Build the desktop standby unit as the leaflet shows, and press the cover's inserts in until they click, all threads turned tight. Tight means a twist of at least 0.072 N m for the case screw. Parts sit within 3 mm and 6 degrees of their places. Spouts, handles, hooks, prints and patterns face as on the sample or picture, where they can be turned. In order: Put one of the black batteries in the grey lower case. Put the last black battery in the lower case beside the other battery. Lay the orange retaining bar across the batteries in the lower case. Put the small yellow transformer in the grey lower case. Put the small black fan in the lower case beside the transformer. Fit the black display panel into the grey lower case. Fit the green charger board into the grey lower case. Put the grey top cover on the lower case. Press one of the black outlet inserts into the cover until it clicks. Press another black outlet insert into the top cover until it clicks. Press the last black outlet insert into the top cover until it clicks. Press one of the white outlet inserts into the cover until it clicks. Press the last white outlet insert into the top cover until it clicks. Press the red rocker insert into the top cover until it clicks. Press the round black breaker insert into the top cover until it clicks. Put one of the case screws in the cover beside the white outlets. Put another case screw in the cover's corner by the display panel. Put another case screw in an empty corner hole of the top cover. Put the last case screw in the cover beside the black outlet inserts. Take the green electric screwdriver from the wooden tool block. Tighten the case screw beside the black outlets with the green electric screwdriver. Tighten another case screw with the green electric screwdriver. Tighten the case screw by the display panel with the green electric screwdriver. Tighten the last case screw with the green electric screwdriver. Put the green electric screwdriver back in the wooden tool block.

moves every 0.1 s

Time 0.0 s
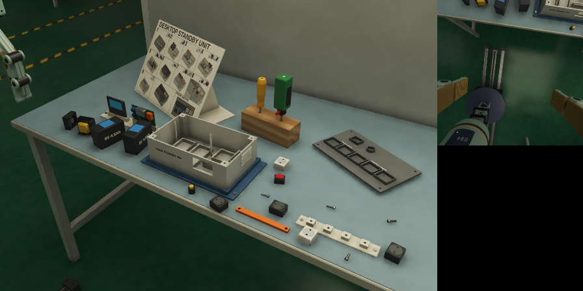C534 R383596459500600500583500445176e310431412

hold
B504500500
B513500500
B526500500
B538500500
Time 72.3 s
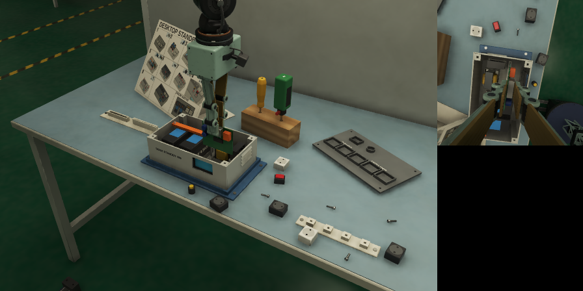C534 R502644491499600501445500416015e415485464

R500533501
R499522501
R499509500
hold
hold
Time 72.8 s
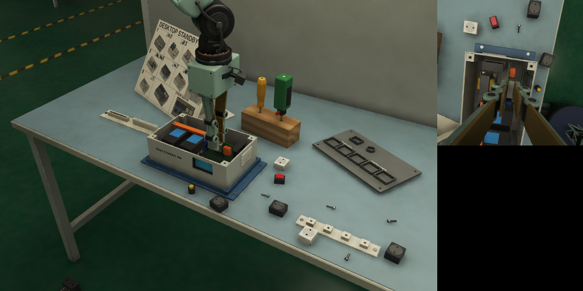C534 R501654491500600500445500416015e418489465

hold
hold
R500502500500501500500
R500504501
R500506501
R500506500
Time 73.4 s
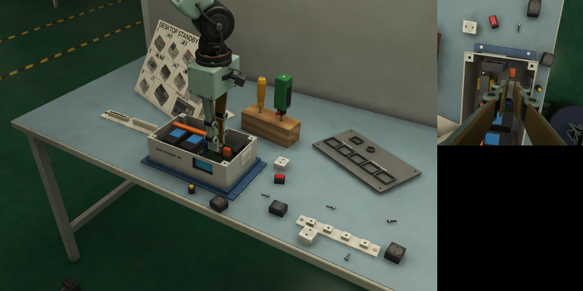C534 R501656491500600500444500417015e419490465

R500505500
R500505500
R500505500
R500506500
R500505500
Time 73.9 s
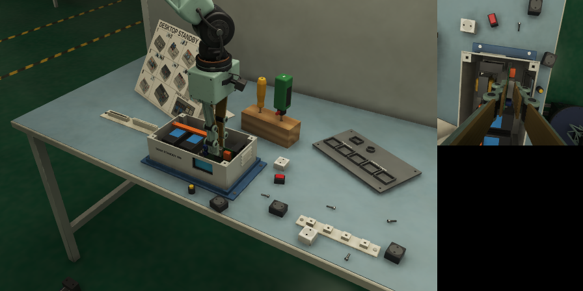C534 R501659491500600500444500417015e420492466

R500505500
R500505500
R500506500
R500506500
R500505500
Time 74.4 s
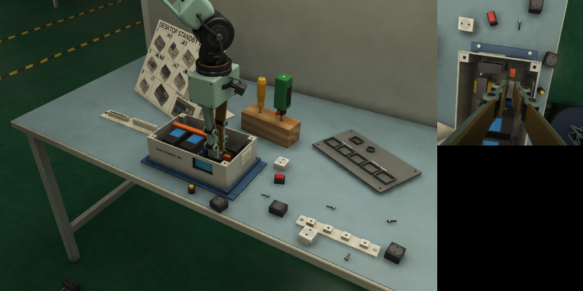C534 R501661491500600500444500417015e421494466

hold
R500501500
hold
hold
R500501500500500500510
R500501500500500500509
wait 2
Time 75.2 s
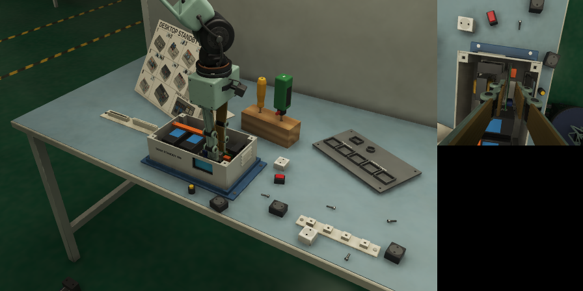C534 R501662491500600500444500417024e422494466

hold
hold
R500497500
R500491500
R501482499
R502476498500501500500
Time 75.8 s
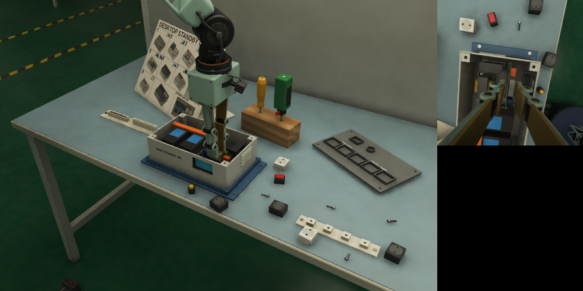C534 R502659491500600500444500417024e420492466

R509477494500503500500
R519484488500505501500
R530493481500506501500
R540498475500508501500
R545500471500509500500
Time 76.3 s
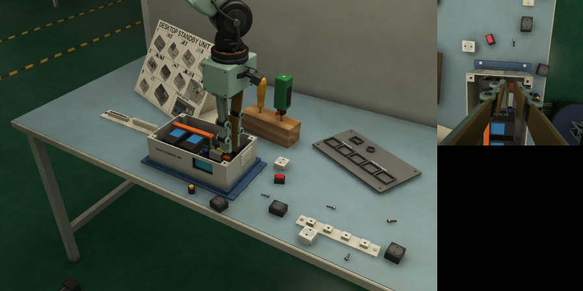C534 R513651484499600500437500422024e423495460

R548502469500509499500
R548502469500509499533
R548502470500509498500
R548505469499509498500
R548507470499509498500
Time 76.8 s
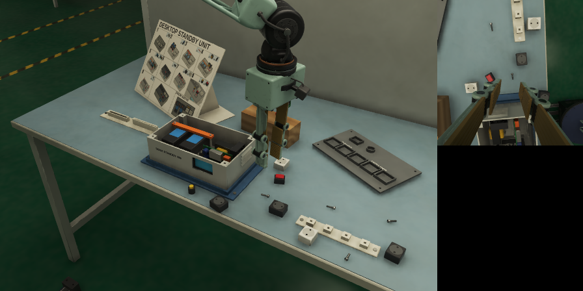C534 R536651470498600501426499433044e436513450

R547514471500509498500
R544521473500509498500
R537527477499508497500
R528533483499507497500
R517531490500506497500
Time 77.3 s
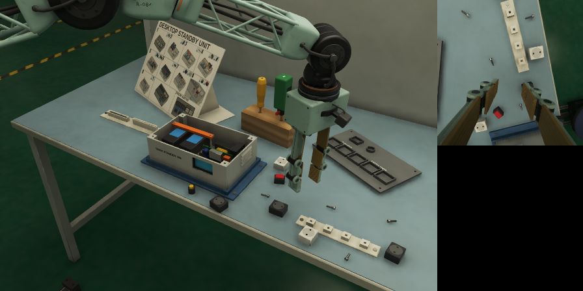C534 R558662455498600500416498446057e448543443

R509524495500505498500
R503515499
R501507501
hold
hold
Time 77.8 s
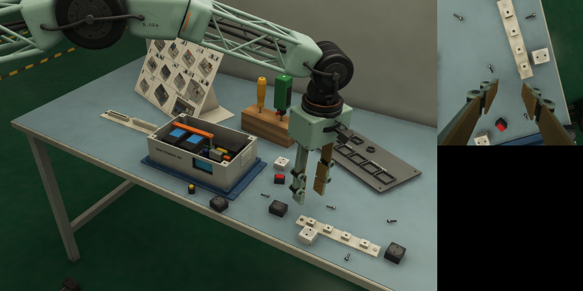C534 R561669454499600500413500450057e449549442

hold
B506500500
B515500500
B527500500
B538500500
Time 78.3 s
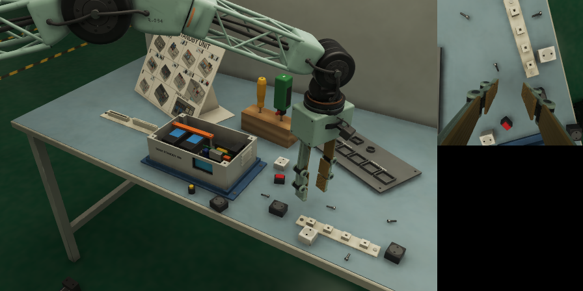C534 R563669457500600501413500450057e452548447

B548500499
B555500499
B560500499
B563500499
B565500499
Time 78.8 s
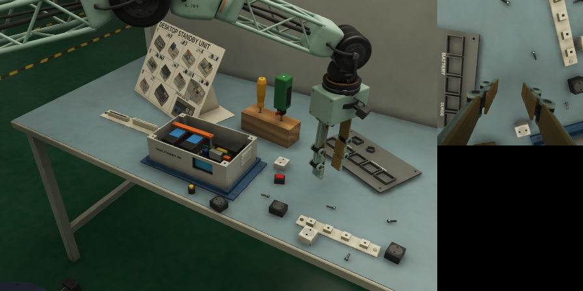C534 R580669482500600500413500450057e468548470

B563500499
B561500499
B556500499
B549500499
B541500499
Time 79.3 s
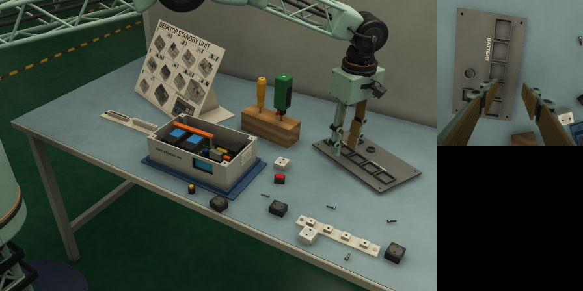C534 R597669506500600500413500450057e486548495

B531500500
B520500500
B509500500
hold
hold
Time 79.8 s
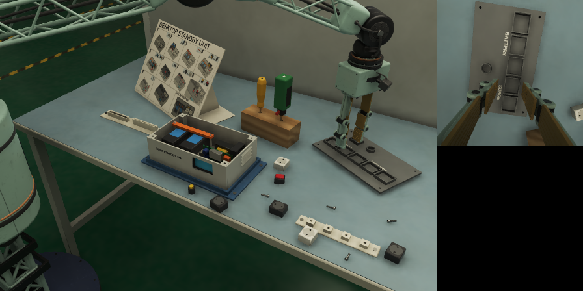C534 R603669514499600500413499450057e491549503

hold
hold
R499504500
R497509500
R496514500
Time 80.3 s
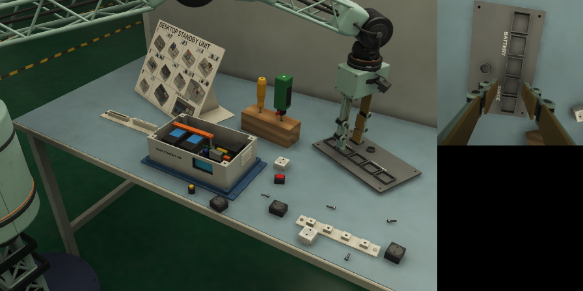C534 R602671514500600500413500450057e491548503

R497515500
R499513500
R500511500
R500506500
hold
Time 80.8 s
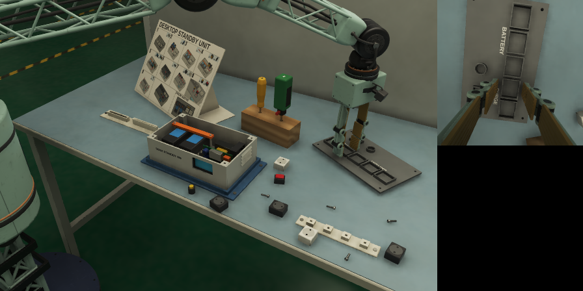C534 R602677514500600500413500450057e492551503

hold
R500500500500500500460
R500501500500500500460
R500500500500500500460
R500500500500500500460
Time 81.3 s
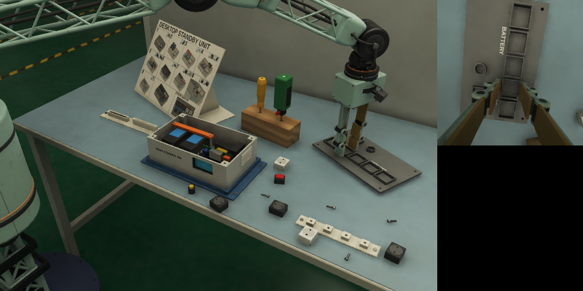C534 R601677514500600500413500450041e492551503

R500500500500500500460
hold
hold
hold
R500494500500499500500
R500487500500496500500
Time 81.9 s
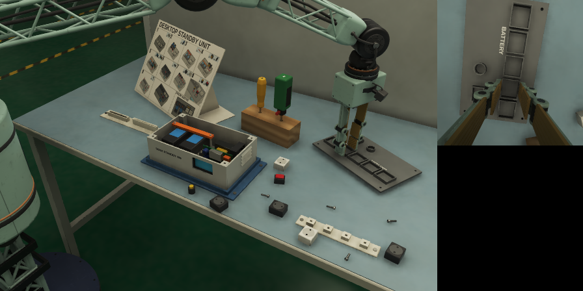C534 R601677514499600500413500450040e492551503

R500476499500490499500
R500469500500485499500
R499465500499482500500
R499466500499481500500
R499468500499481500500
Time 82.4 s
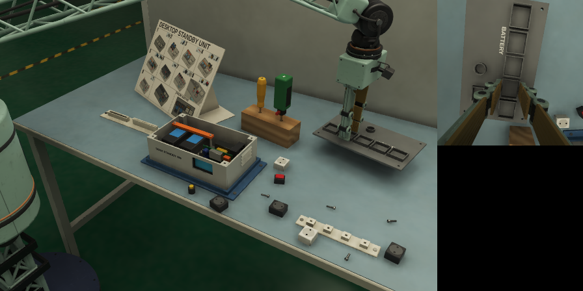C534 R601660514500600500433500426040e489540503

R498466500500481500500
R498467500500482500500
R497467499500482500500
R496468500500481500500
R496467500500481500500
